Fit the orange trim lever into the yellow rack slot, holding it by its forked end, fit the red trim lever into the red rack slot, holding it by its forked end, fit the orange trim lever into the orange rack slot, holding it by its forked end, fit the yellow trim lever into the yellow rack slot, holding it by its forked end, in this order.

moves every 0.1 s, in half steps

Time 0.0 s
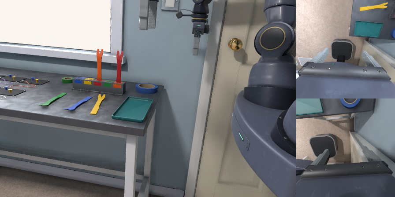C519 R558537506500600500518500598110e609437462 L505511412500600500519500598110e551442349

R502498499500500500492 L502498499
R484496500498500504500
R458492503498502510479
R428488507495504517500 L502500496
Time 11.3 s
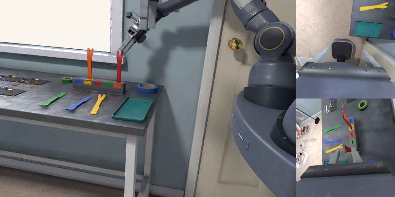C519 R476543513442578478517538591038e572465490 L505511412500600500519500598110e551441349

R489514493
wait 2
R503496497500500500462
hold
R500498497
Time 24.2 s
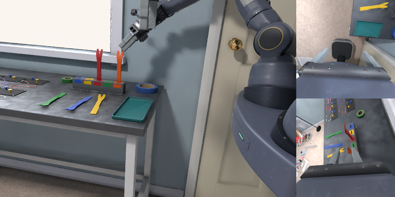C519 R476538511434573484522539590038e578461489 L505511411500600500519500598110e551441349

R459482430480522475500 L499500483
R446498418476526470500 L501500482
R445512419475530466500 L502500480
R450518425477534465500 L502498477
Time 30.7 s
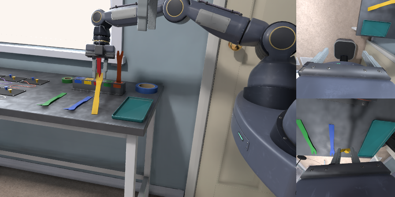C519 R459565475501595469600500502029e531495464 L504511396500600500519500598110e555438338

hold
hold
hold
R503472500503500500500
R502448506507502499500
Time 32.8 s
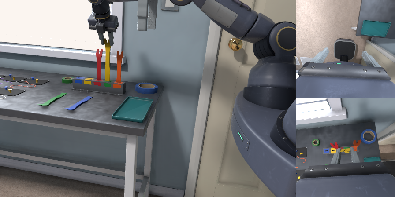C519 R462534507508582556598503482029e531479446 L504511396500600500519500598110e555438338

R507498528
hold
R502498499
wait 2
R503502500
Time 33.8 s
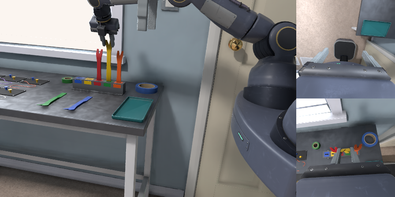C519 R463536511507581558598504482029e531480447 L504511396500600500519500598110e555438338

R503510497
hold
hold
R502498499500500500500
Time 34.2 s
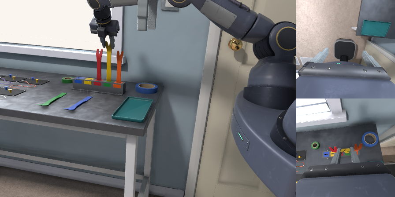C519 R463537510508581558598504482029e531481447 L504511396500600500519500598110e555438338

hold
hold
R504514499
R504530499
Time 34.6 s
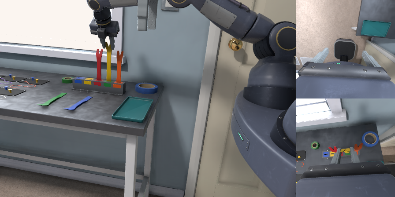C519 R463539511508581558598504482029e530481447 L504511396500600500519500598110e555438338

R503540497
R502538499
R502530499
R502518499500500500510
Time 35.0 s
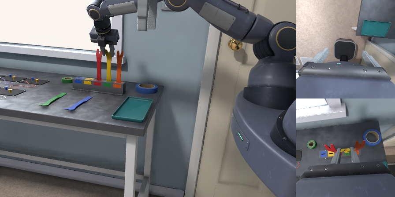C519 R463547511508581558598503482029e529484446 L504511396500600500519500598110e555438338

R503506497500500500509
hold
hold
hold
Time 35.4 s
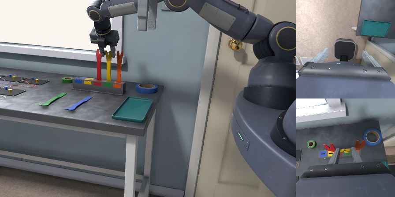C519 R463547510508581558598503482038e529484446 L504511396500600500519500598110e555438338

hold
hold
hold
R499470493
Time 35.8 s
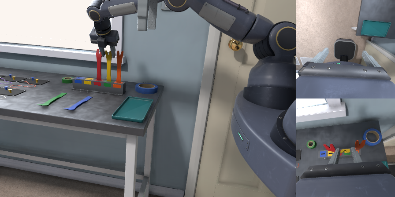C519 R463547510508581558598503482038e529484446 L504511396500600500519500598110e555438338

R497444484500498500500
R498434481502484496500
R502448483502470490500
R504466489504456486500
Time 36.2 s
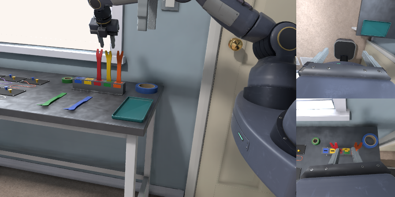C519 R462536507503580560600499496038e532477444 L504511396500600500519500598110e555438338

R505482493506450485500
R507492497506448485500
R507494497505446483500
R509494495505446483500
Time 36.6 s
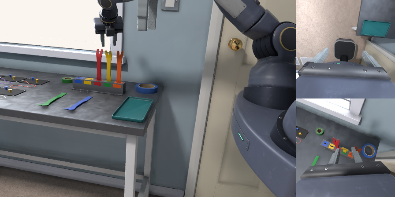C519 R463534507489578561593487533038e538466442 L504511396500600500519500598110e555438338

R508496494506446482500
R508498494505448483500
R508498494505448483500
R508496494506448485500
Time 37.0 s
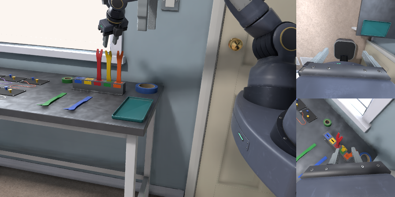C519 R464534506476578557572475565038e545459444 L504511396500600500519500598110e555438338

R508496494506448485500
R508498494505446483500
R508498494505448483500
R509498492505450483500
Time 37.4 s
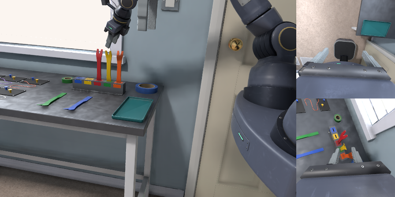C519 R465534504465580549540465585038e552454450 L504511396500600500519500598110e555438338

R509498492504454486500
R508498494502466490500
R505496496502476493500
hold
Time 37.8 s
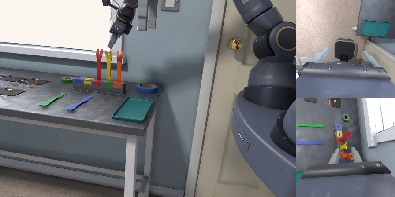C519 R466534504460581542517462591038e557452457 L504511396500600500519500598110e555438338

R503498497
hold
R502498499500500500500
R502498499
R502500499
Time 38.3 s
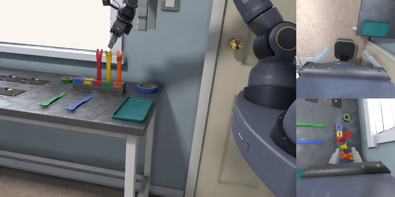C519 R467534504460581542517462591038e558452457 L504511396500600500519500598110e555438338

R499512506
R497522513498500501500
R494528515
R491526515
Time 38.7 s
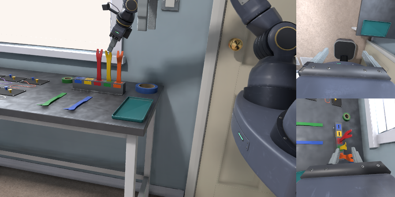C519 R465539506459582541517463591038e555454459 L504511396500600500519500598110e555438338

R490524513
R489524512
R489524512
R490520510
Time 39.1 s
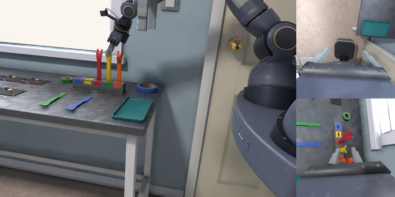C519 R463544509459582541517462591038e552458460 L504511396500600500519500598110e555438338

R494510505
hold
hold
R503498497501500502462
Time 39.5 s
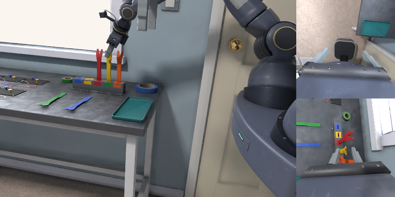C519 R462545510459582541517462591038e550459461 L504511396500600500519500598110e555438338

hold
hold
hold
hold
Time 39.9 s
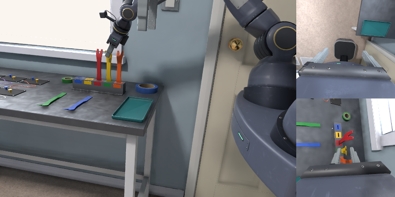C519 R462545510459581541517462591021e550459460 L504511396500600500519500598110e555438338

hold
hold
R502498499
hold
hold
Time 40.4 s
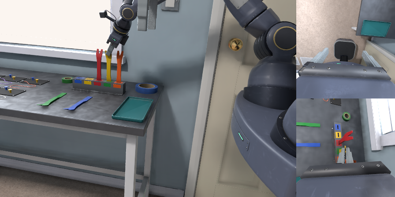C519 R462545510459581542517462591003e550459460 L504511396500600500519500598110e555438338

R502474499
R502450499
R502434499
R498436494
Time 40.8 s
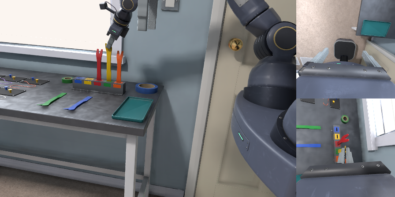C519 R462536510459581542517462591003e553456461 L504511396500600500519500598110e555438338

R481454479499500498500
R458474467
R430490474499500498500
R415498494
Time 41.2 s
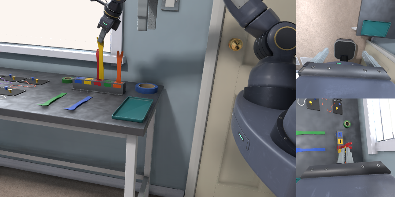C519 R452531505460582541517463591003e549459459 L504511396500600500519500598110e555438338

R418502520
R434502533
R457502540
R476502534
